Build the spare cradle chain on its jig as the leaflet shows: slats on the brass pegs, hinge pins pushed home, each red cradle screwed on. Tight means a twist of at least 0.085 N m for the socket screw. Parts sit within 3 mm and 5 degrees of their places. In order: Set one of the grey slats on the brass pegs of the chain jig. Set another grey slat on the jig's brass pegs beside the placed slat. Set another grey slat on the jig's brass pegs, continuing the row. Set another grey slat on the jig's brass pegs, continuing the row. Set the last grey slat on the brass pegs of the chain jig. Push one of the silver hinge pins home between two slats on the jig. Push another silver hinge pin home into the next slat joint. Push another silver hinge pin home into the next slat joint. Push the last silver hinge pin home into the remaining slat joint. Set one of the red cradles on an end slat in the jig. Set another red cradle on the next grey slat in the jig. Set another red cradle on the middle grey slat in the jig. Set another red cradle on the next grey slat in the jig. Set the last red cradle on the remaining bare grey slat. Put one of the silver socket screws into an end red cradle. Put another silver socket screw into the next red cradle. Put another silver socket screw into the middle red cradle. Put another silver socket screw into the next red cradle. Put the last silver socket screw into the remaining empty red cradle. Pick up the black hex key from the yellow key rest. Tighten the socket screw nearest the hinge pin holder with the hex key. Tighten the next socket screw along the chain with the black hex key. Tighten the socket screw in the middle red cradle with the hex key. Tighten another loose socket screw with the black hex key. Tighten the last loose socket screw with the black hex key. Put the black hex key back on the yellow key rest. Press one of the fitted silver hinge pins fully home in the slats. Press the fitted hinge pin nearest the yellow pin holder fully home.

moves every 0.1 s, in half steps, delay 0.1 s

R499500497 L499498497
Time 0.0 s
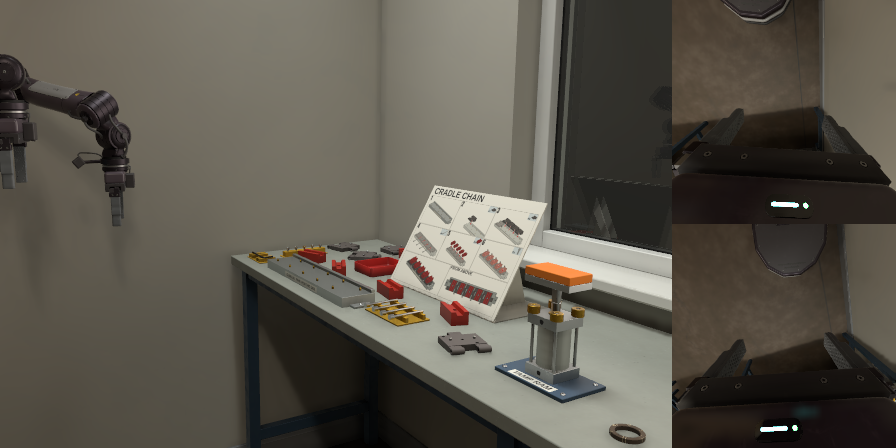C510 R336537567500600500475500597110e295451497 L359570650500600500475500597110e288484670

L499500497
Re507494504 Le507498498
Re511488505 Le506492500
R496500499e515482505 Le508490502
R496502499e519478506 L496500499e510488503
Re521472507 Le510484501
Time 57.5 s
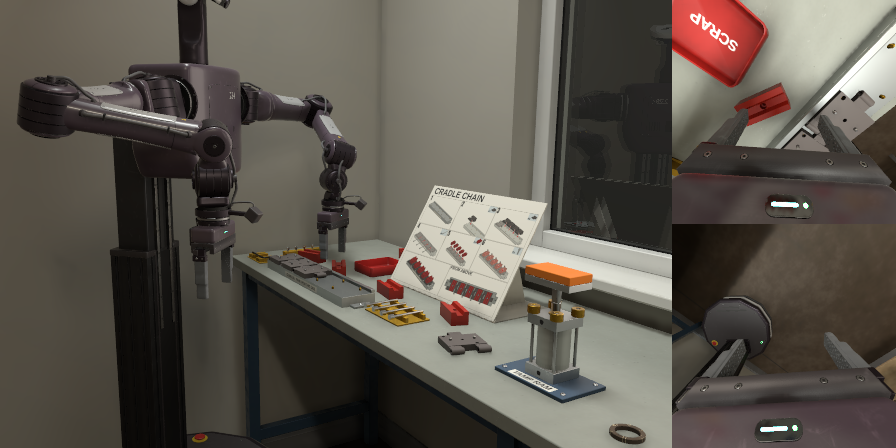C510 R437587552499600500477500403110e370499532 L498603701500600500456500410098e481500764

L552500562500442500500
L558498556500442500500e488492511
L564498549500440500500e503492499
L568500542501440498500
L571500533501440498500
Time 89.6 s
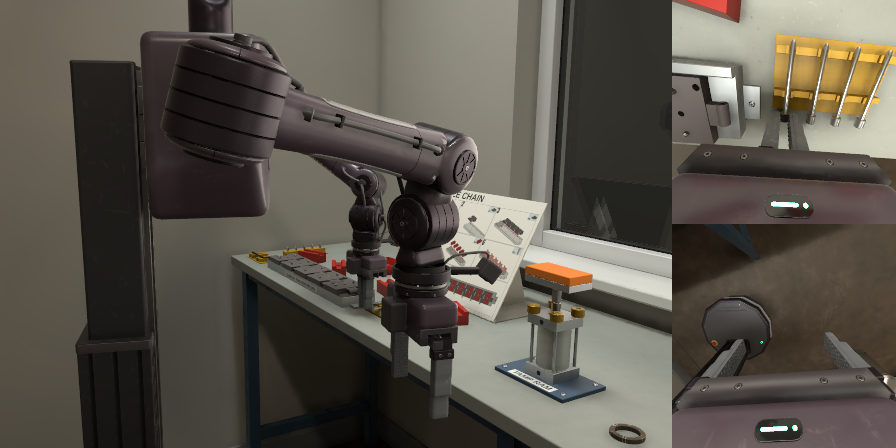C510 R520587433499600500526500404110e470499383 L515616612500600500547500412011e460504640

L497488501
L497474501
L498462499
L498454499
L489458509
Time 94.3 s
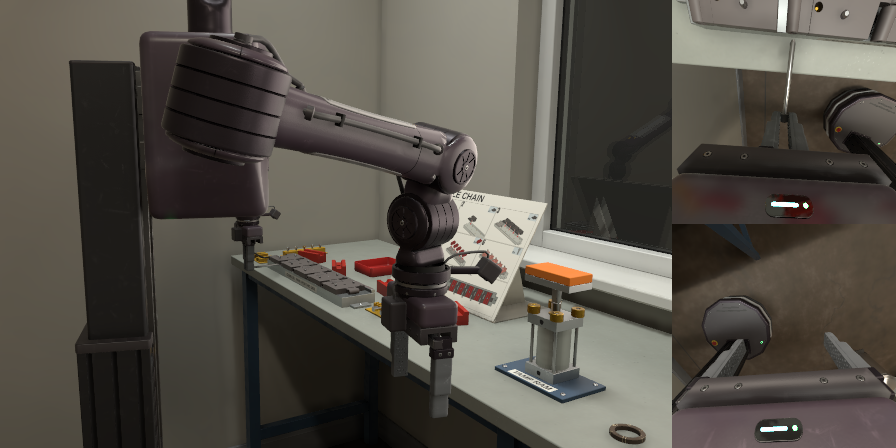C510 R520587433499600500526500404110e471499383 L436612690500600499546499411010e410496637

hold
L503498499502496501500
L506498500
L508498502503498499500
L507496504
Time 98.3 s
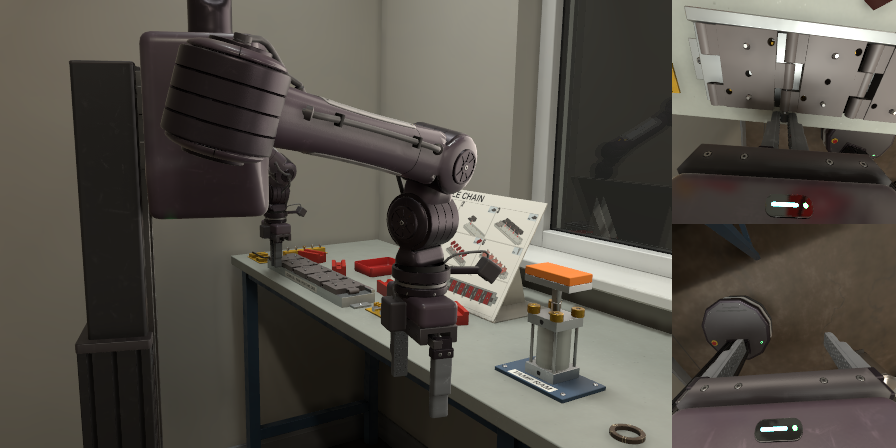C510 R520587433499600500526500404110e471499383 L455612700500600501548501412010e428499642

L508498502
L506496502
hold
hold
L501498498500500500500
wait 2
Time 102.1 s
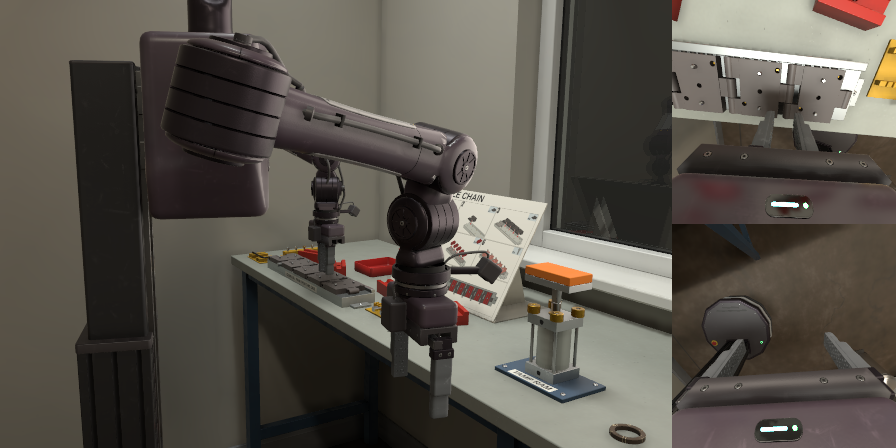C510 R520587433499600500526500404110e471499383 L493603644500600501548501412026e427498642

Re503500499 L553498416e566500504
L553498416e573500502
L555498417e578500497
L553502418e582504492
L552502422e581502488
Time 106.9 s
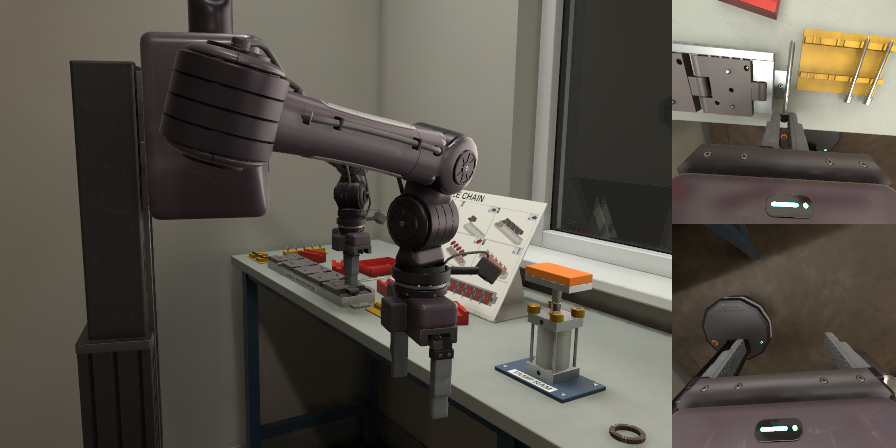C510 R520587433499600500526500404110e470500383 L505603620501600500547500412010e443499643

L429498579
L429500579
L429500579
L427498578502500501500
Re503500503 L427498578e445502483
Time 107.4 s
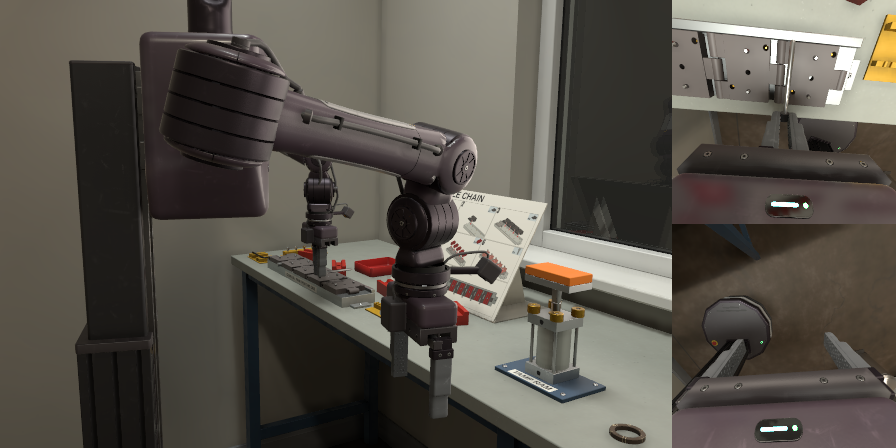C510 R520587433499600500526500404110e470500383 L486603642501600500547499412010e421497641

L429498579e453504483
L430500577e462500486
L429502574e472496489
L436502570e482498492
L442504566e489498495
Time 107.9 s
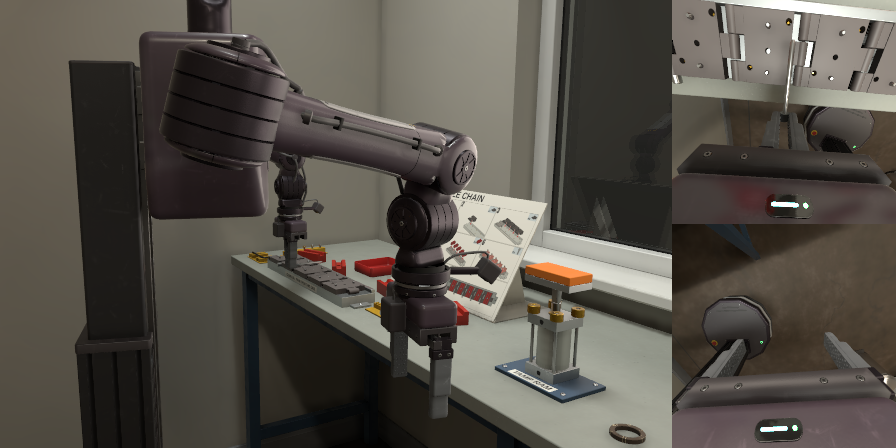C510 R520587433499600500526500404110e470500383 L468603662500600500547500412010e408497637

L453510550
L470514530
L485512514
hold
hold
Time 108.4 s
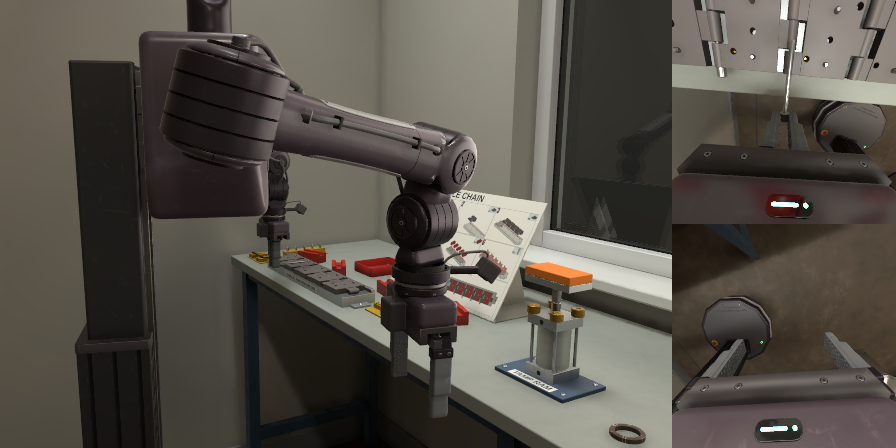C510 R520587433499600500526500404110e471500383 L456606676500600500546500411010e407497636

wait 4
L501498498
hold
hold
L497498497
L487502490
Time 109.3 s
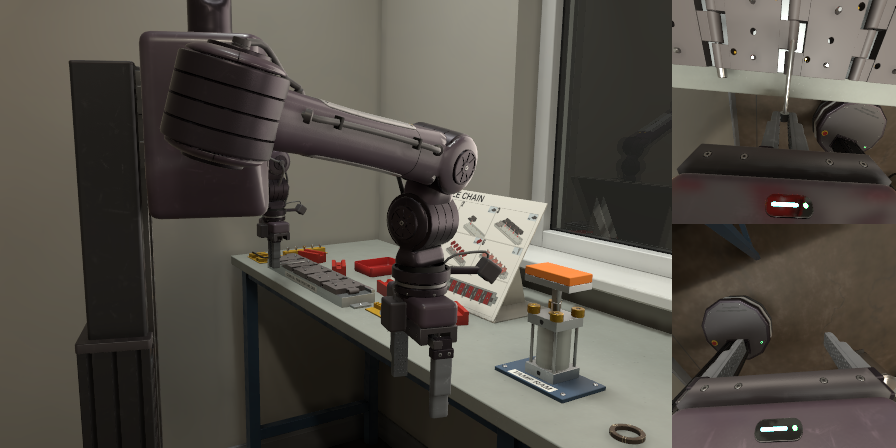C510 R520587433499600500526500404110e471500383 L456606676500600500547500412010e407497636

L476504484
L466506481
L463508478
L470512482
L479514487
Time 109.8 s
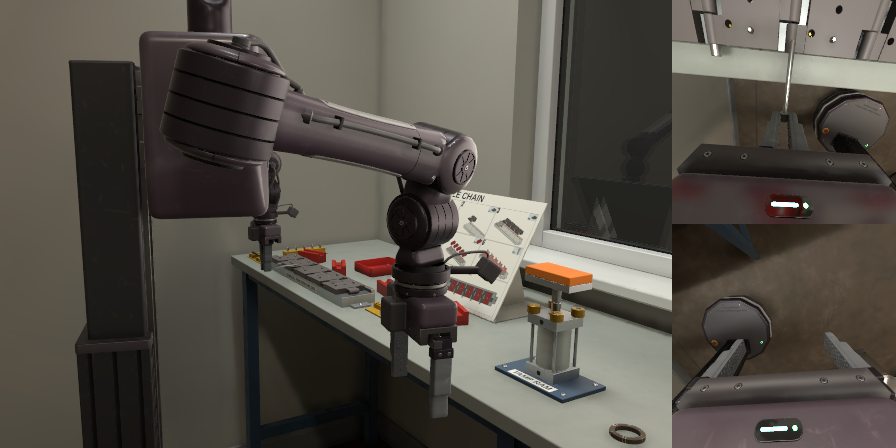C510 R520587433499600500526500404110e471500383 L449608672500600500547500412010e402495634

L492512493
L497510497e502508501
hold
L498500499
hold
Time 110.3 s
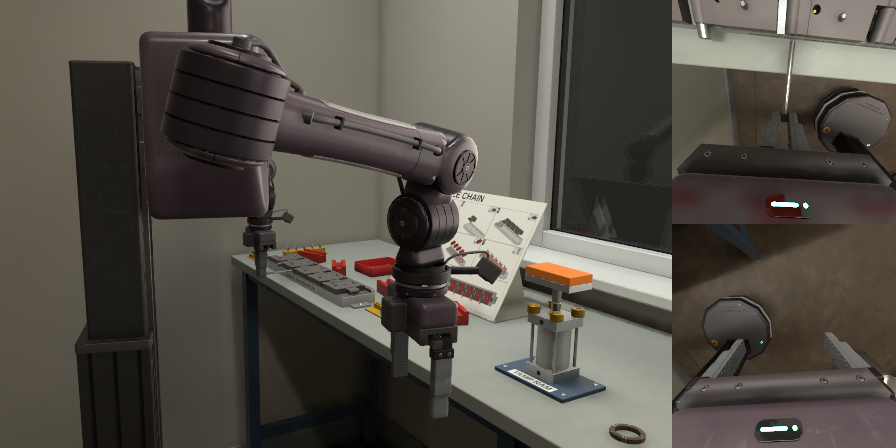C510 R520587433499600500526500404110e471500383 L447612671500600500547500412010e401496633

hold
hold
L503498499
L504498501500498500500
L506498502
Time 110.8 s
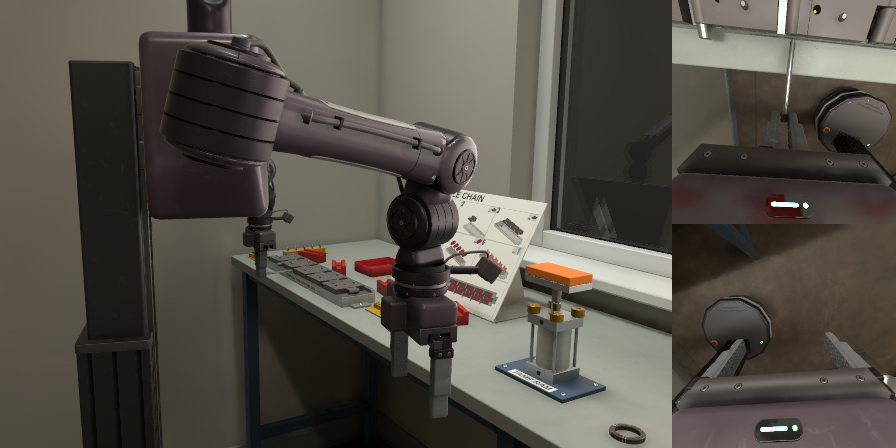C510 R520587433499600500526500404110e471500383 L447612671500600500547500412010e402496633

L508498502
L507498504
L507498504
L508498502
L508498502
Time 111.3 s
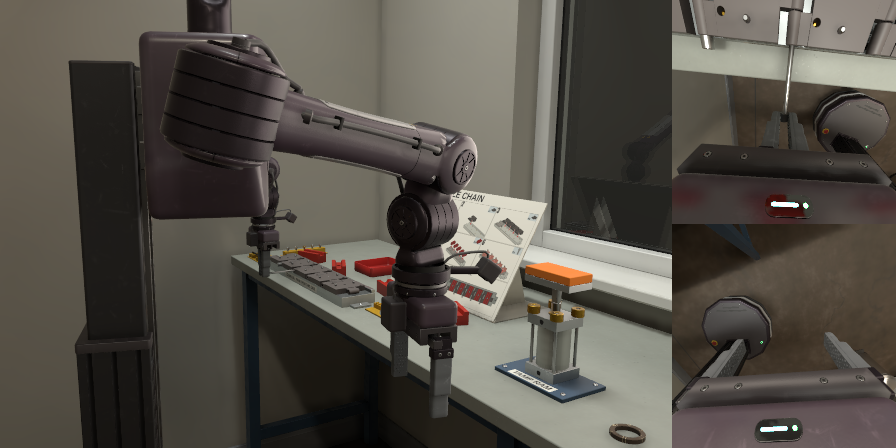C510 R520587433499600500526500404110e471500383 L449612672500600500547500412010e404496635

L508498502
L508498502
L507498504
L507498504
L510498503
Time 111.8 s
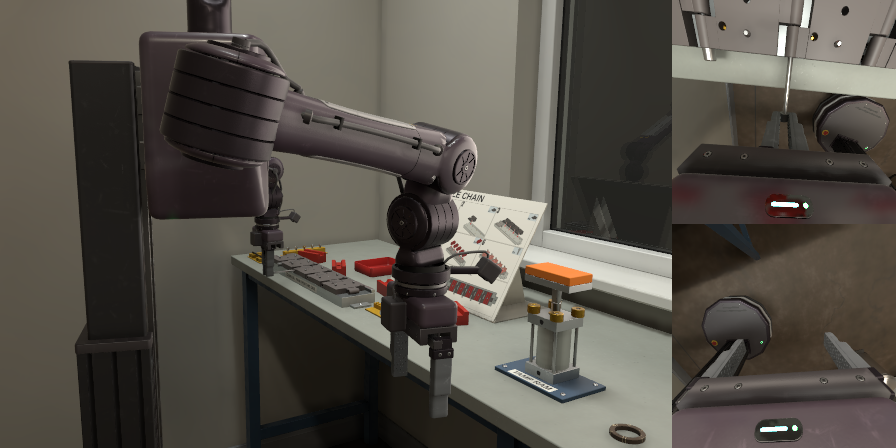C510 R520587433499600500526500404110e471500383 L451612673500600500548500412010e406497636

L510498503
L508498502
L508498502
L509498505
L509498505
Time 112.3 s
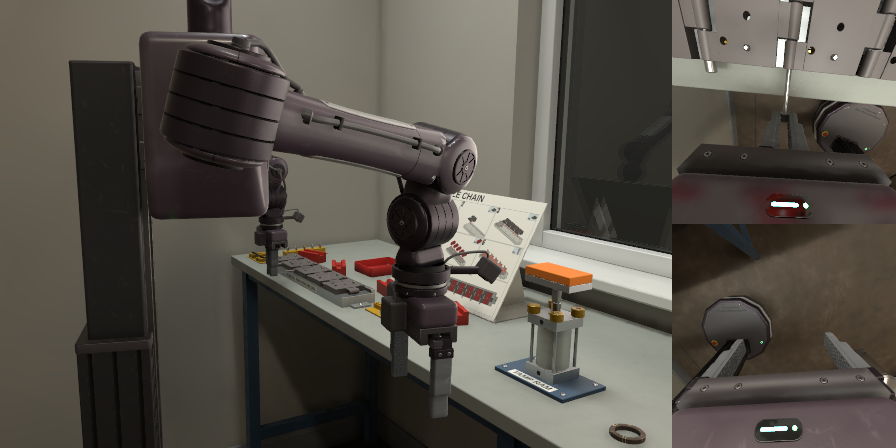C510 R520587433499600500526500404110e471500383 L455612675500600500547500412010e408497637

L508498502
L508498502
L507498504
L507498504
L508498502
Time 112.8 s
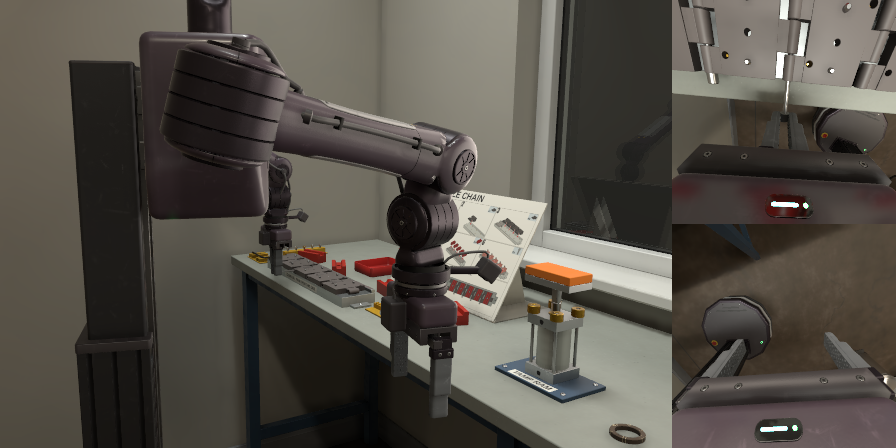C510 R520587433499600500526500404110e471500383 L457612677500600500547500412010e411497638

L510498503
L510498503
L508498502
L508498502
L510496503
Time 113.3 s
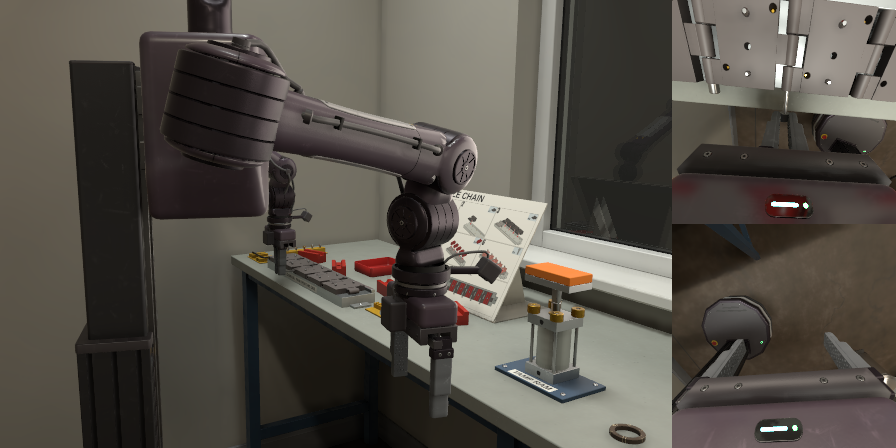C510 R520587433499600500526500404110e471500383 L460612678500600500547500412010e414497639

L510496503
L510498503
L509498505
L508498502
L508498502
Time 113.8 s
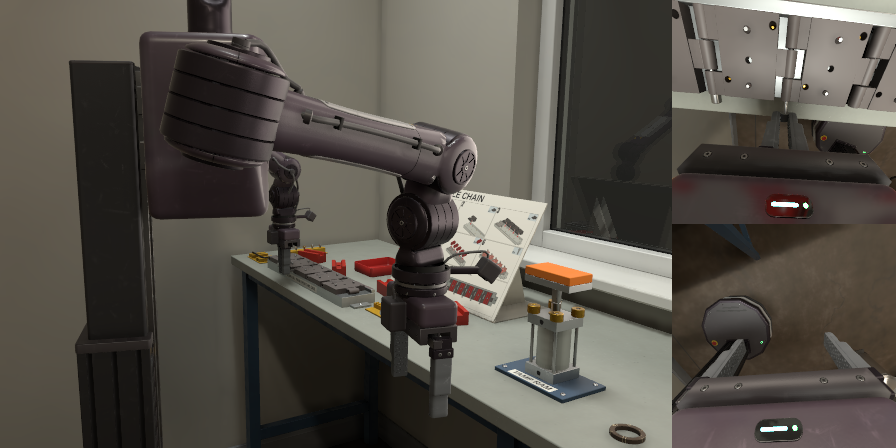C510 R520587433499600500526500404110e471500383 L463612679500600500547500412010e417498640

L510498503
L510496503
L508496502
L510498503
L510498503
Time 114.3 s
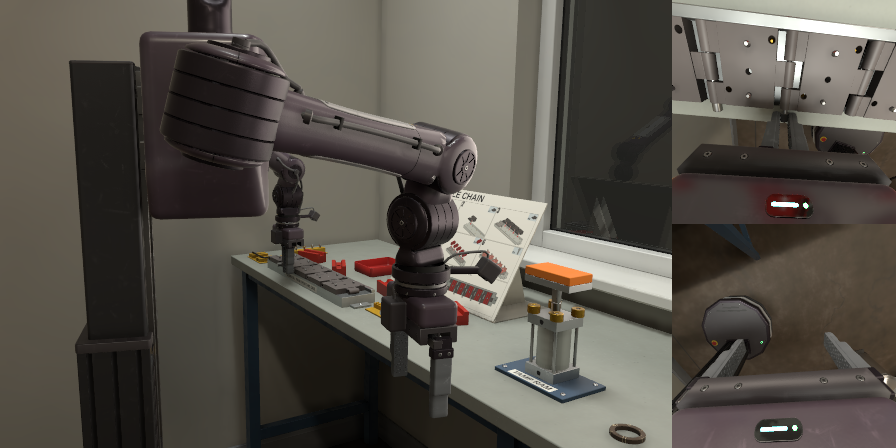C510 R520587433499600500526500404110e470500383 L465612681500600500548500412010e419498641

L508496502
L508496502
hold
L508498502
hold
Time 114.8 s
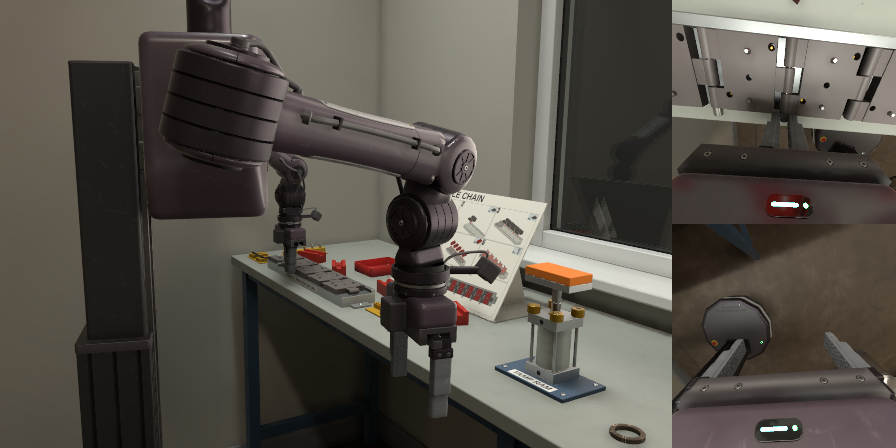C510 R520587433499600500526500404110e471500383 L466612681499600500547500412010e422498641

hold
L500498500500500500500
hold
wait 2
L498498499
hold
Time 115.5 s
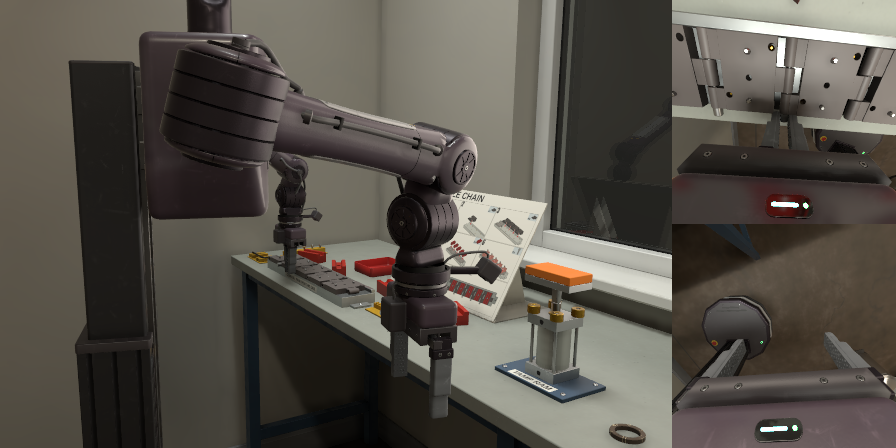C510 R520587433499600500526500404110e471500383 L466612681499600500547500412010e422498641

hold
hold
L499498497500500500516
hold
hold
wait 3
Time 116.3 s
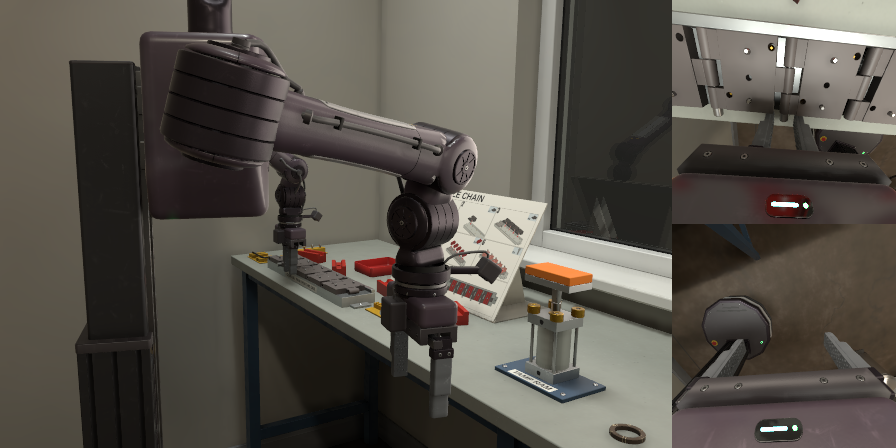C510 R520587433499600500526500404110e470500383 L466612681499600500547500412026e422498641

L498496499
L502488501
L504480499501500498500
L501472496
L500466494
L507468479
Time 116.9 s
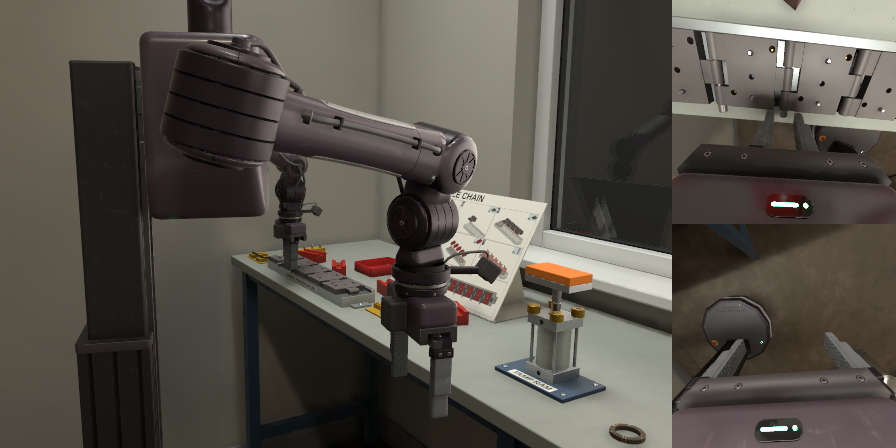C510 R520587433499600500526500404110e470500383 L467607681500600500547500412026e420498641

L520476462
L534484444
L545492428
L552496422
L555498417
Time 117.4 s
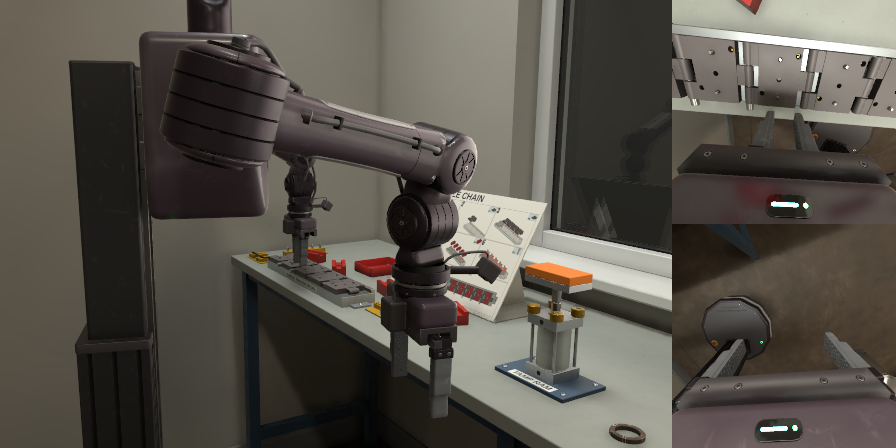C510 R520587433499600500526500404110e471500383 L474603670500600500547500412026e417497640

L556500415
L553500416501500498500
L555500417
L555498417
L555498417
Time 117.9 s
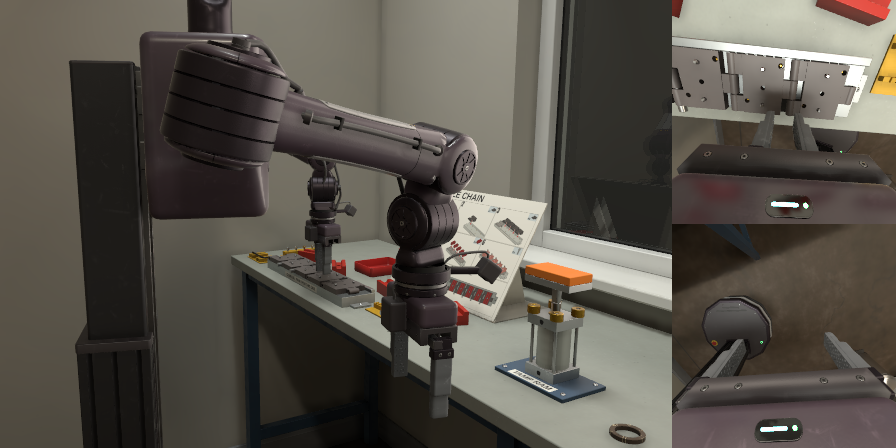C510 R520587433499600500526500404110e470500383 L490603647500600501547500412026e425498642

L555500417
L555500417e574502504
L555498417e582498500
L555498417
L555500419
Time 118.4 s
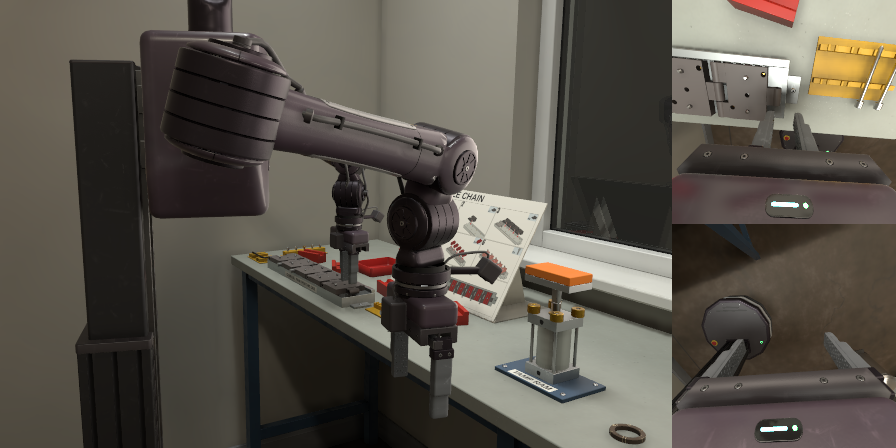C510 R520587433499600500526500404110e470499383 L506603624500600500547500412026e443498643

L554502421
L551504424
L545508430
L537514440
L525518460
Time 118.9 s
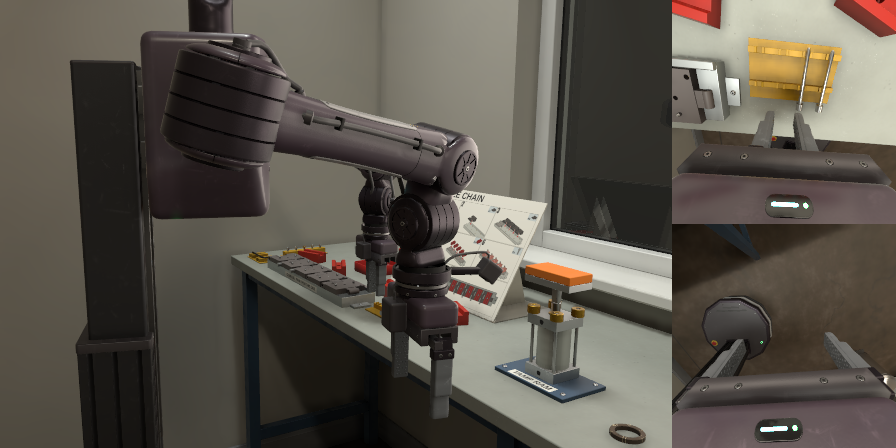C510 R520587433499600500526500404110e470500383 L521605601500600500547500412026e465501638

L513516479
L504510493
hold
hold
hold
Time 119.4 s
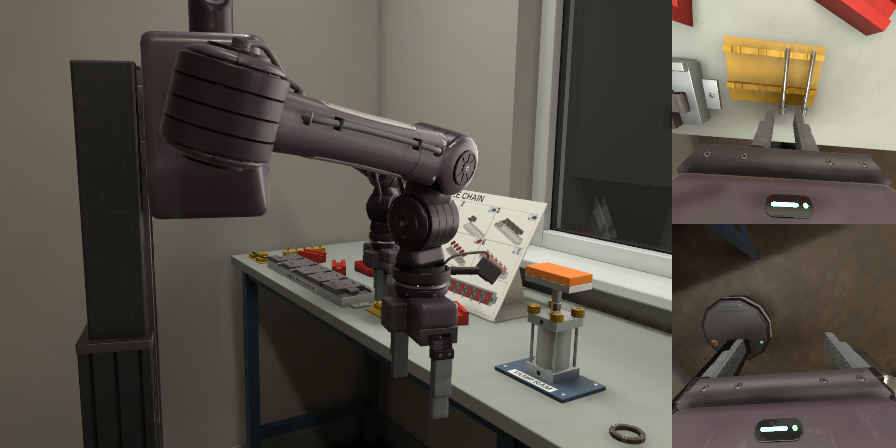C510 R520587433499600500526500404110e470500383 L524608596500600500547500412026e472503635

hold
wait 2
L497498503
hold
L497500501
hold
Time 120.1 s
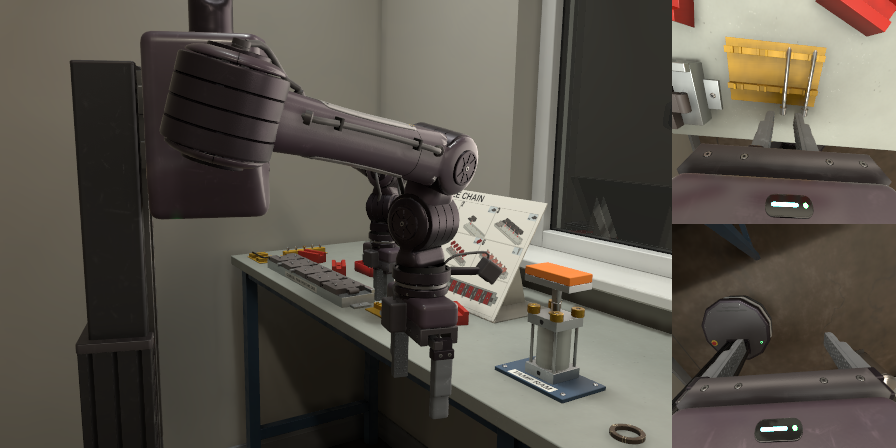C510 R520587433499600500526500404110e470500383 L524608597501600500547500412026e472503635

hold
L496504499
L492512500500502500500e508500496
L492520500
L494524500
L496526501
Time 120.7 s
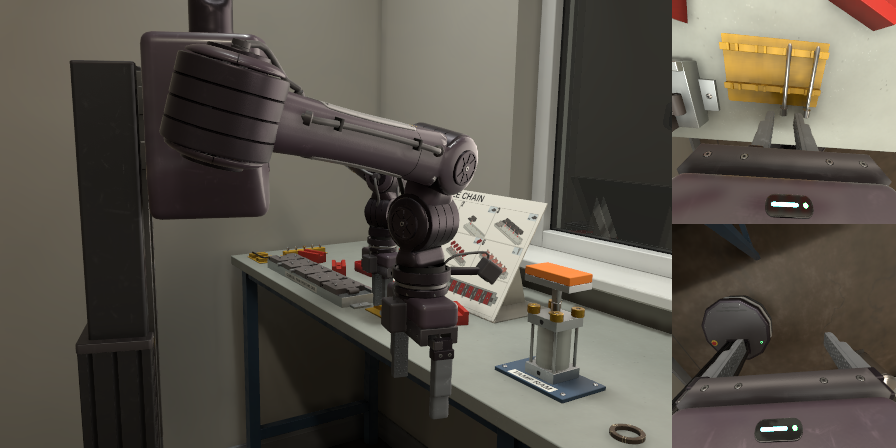C510 R520587433499600500526500404110e470500383 L523611597500600500546500411026e472504635

L497522501
L496514499
L498506499
hold
L497498501
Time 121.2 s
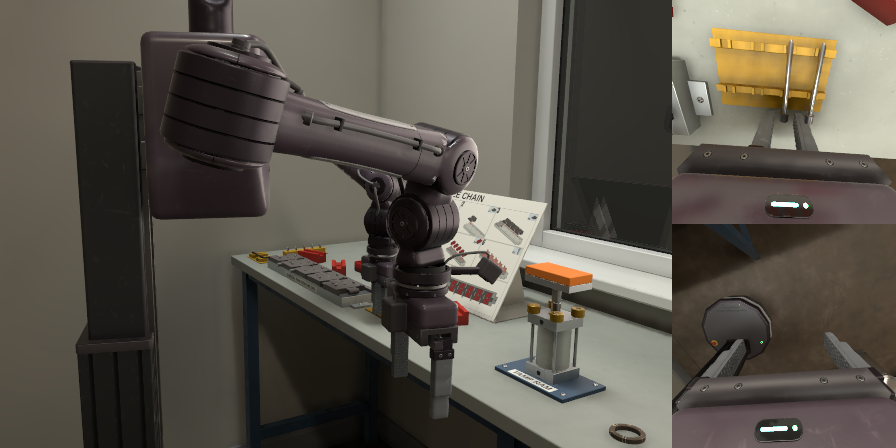C510 R520587433499600500526500404110e470500383 L523616597500600500546500411026e473506634

L497498501500500500474
hold
hold
hold
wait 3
L498490499
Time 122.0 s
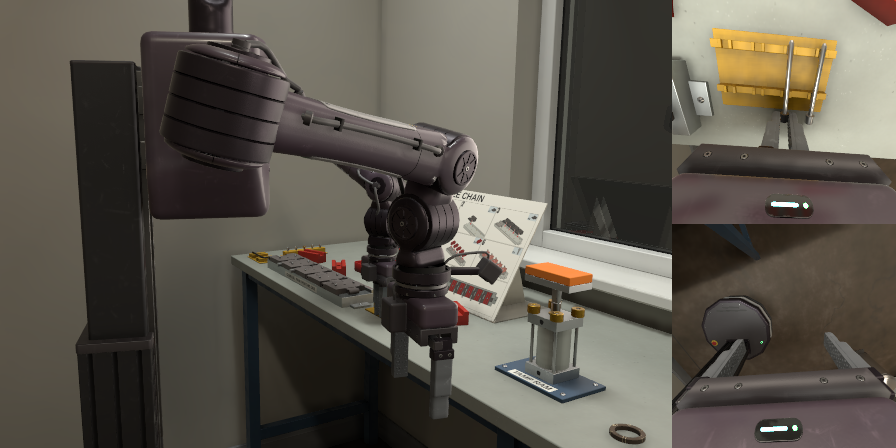C510 R520587433499600500526500404110e470500383 L523615597500600500547500411010e473506634

L498474499
L492460506
L483454516
L469458532
L453468548
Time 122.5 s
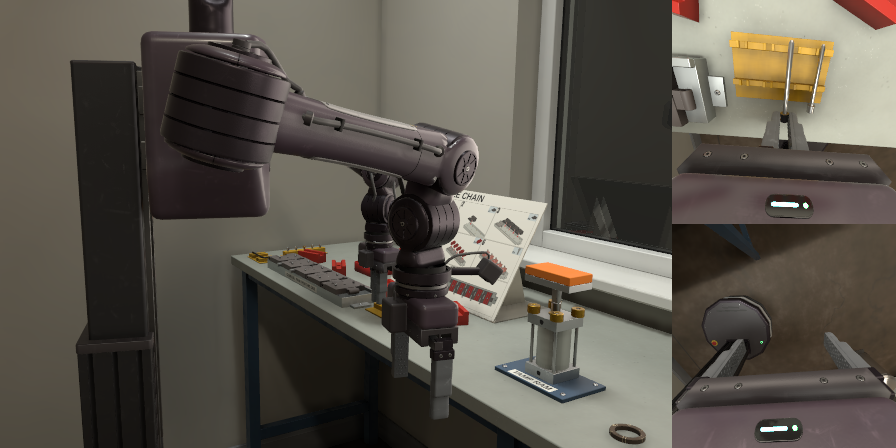C510 R520587433499600500526500404110e470500383 L521607599501600500546500411010e469503637

L441480561
L432490569499500502500
L427496574
L426498575
L424500577
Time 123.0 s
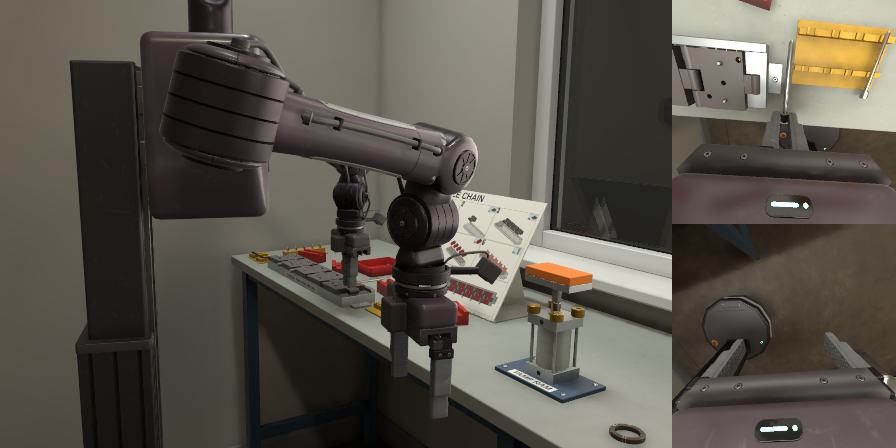C510 R520587433499600500526500404110e470500383 L504603617500600500546500411010e447499643

L424500577
L424498577
L426498577
L426500575e429498480
L427500574e436500478
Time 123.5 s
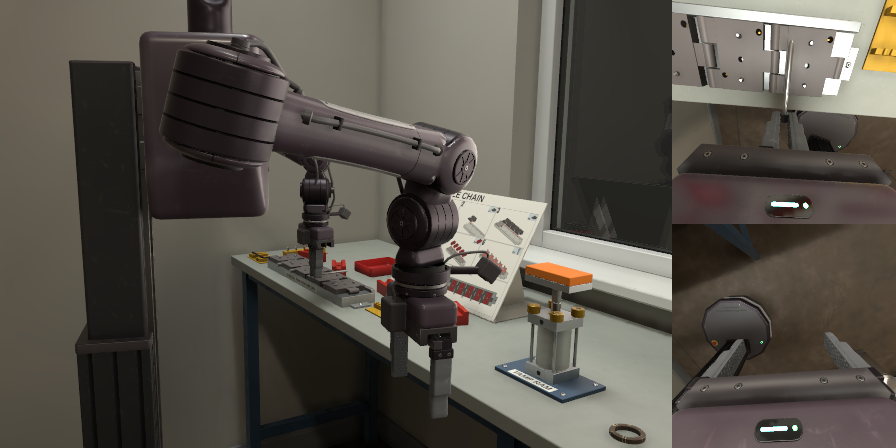C510 R520587433499600500526500404110e470500383 L483603639500600500546500411010e421497641

L432502571e448500479
L437506566e463498484
L451512550
L468516528
L484512512
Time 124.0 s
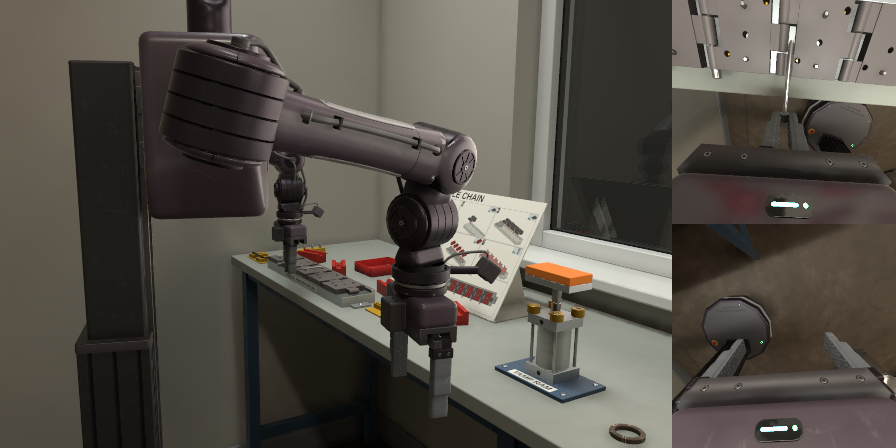C510 R520587433499600500526500404110e471500383 L467605656500600500546500411010e408497636

hold
L498498499
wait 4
L501498498
hold
hold
L497500497
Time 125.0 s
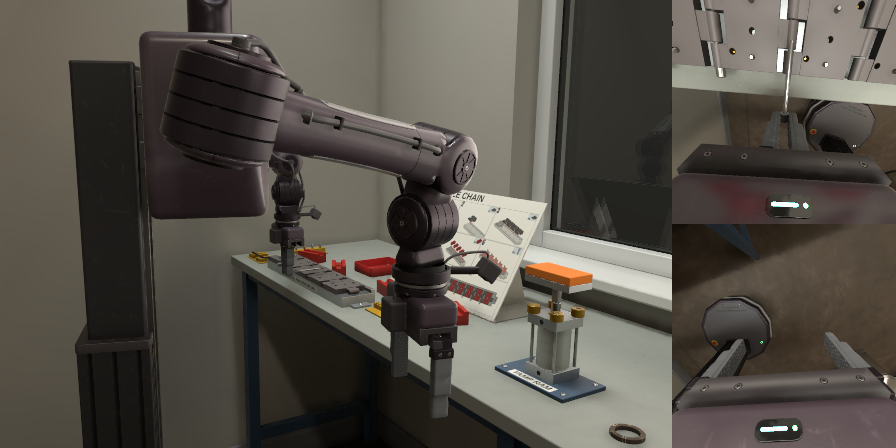C510 R520587433499600500526500404110e471500383 L466606656500600500546500411010e407497636

L488502492
L475504486
L466508483
L462510480
L470512482501500498500
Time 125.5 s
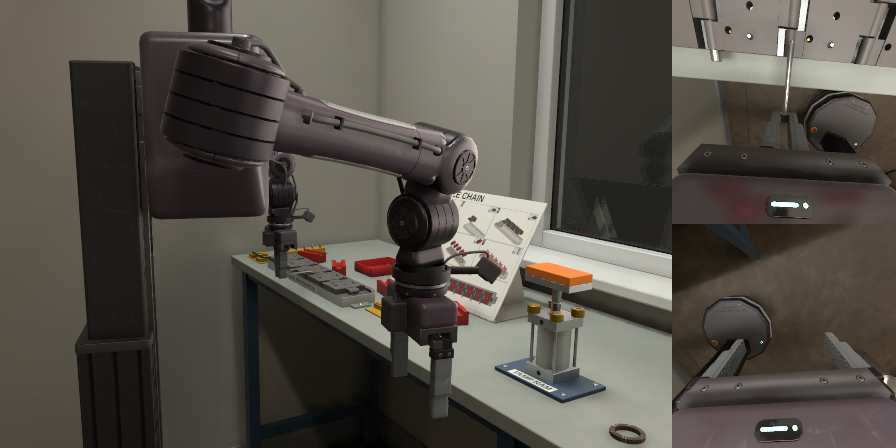C510 R520587433499600500526500404110e471500383 L461608654500600500546500411010e404496635

L481514488
L489514495
L494512498
Le501506503
L500500500
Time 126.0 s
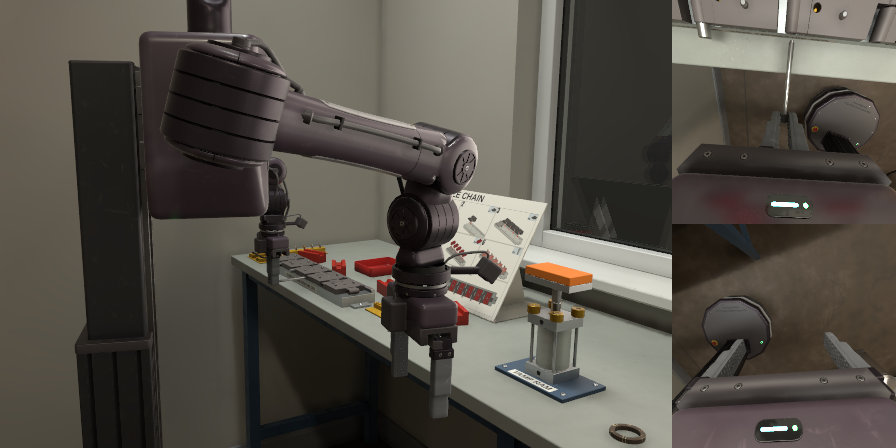C510 R520587433499600500526500404110e471500383 L457612652500600500546500411010e402495634

hold
hold
hold
L500498500
L504498501
L505498504
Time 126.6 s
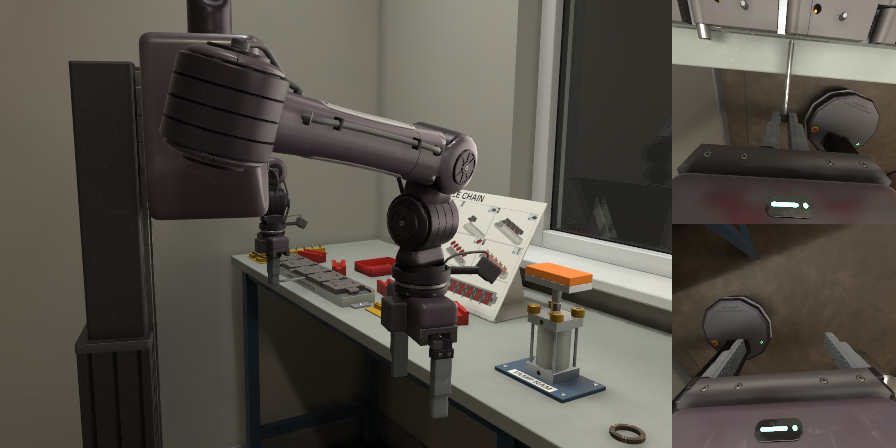C510 R520587433499600500526500404110e471500383 L457612652500600500546500411010e402496633

L507498504
L508498502
L506498502
L505500504
L507498504
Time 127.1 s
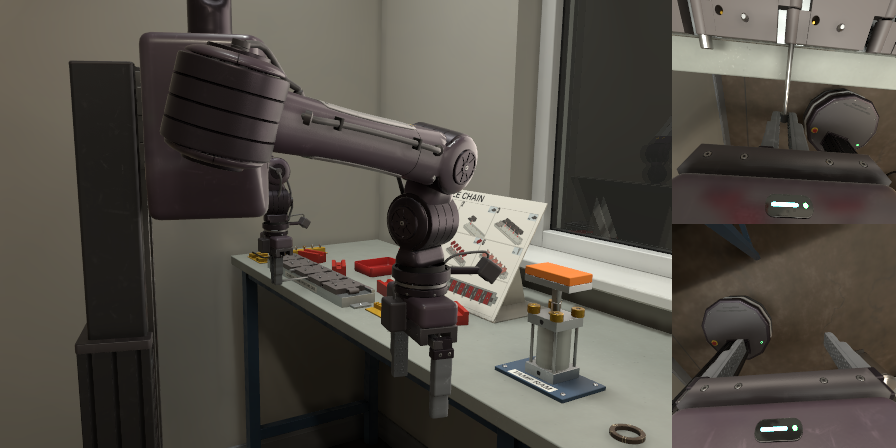C510 R520587433499600500526500404110e471500383 L459612653500600500546500411010e404496635

L507498504
L509498505
L510498503
L510498503
L507498504
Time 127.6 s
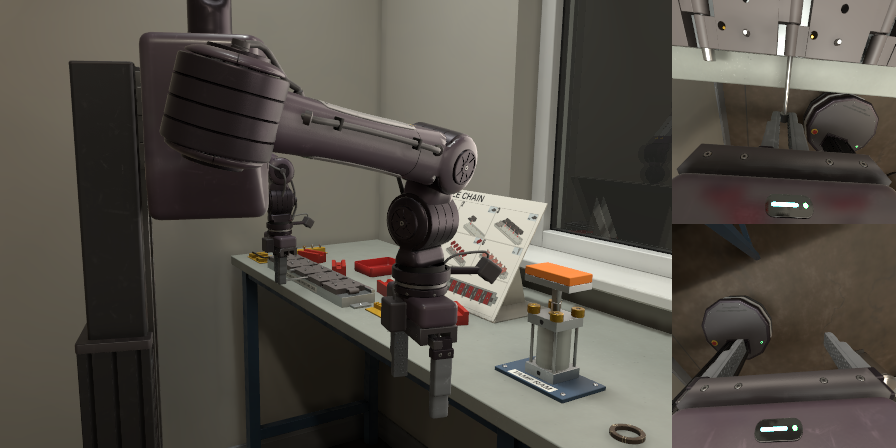C510 R520587433499600500526500404110e471500383 L462612654500600500546500411010e406496636

L507498504
L508498502
L510498503
L509498505
L509498505
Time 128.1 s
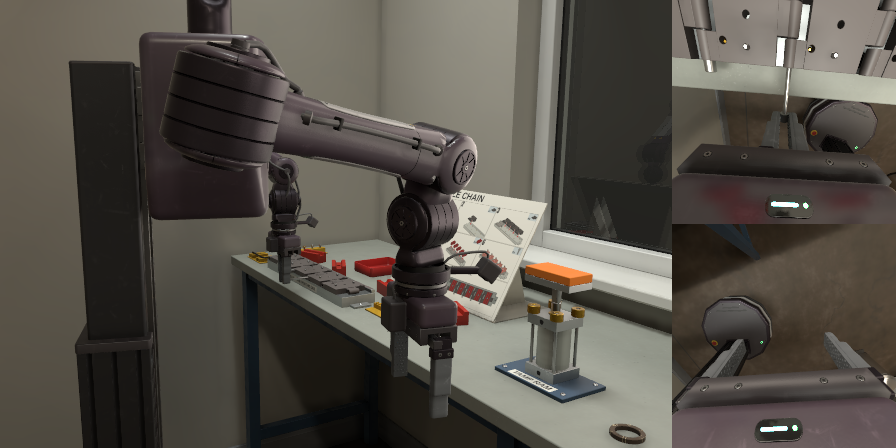C510 R520587433499600500526500404110e470500383 L464612656500600500546500411010e409497637

L507498504
L508498502
L508498502
L509498505
L509498505
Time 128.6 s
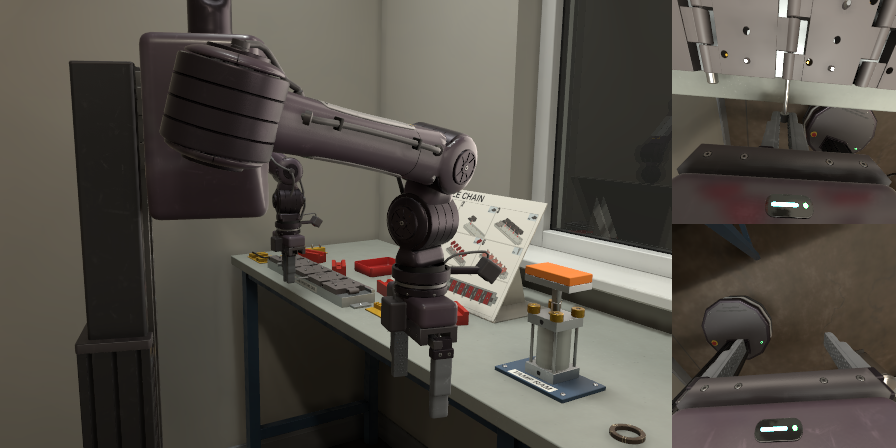C510 R520587433499600500526500404110e470500383 L467612657500600500546500411010e411497638

L508498502
L508498502
L509498505
L509498505
L507498504
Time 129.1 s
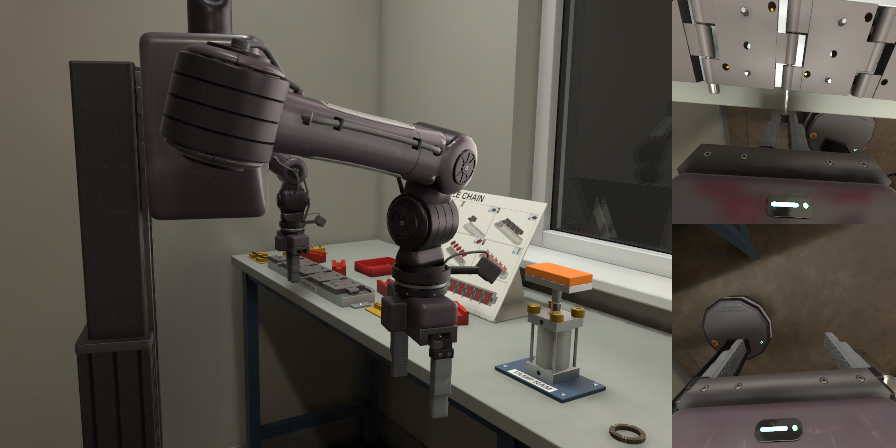C510 R520587433499600500526500404110e470500383 L470612658500600500546500411010e414497639

L508498502
L510498503
L509498505
L509498505
L508498502
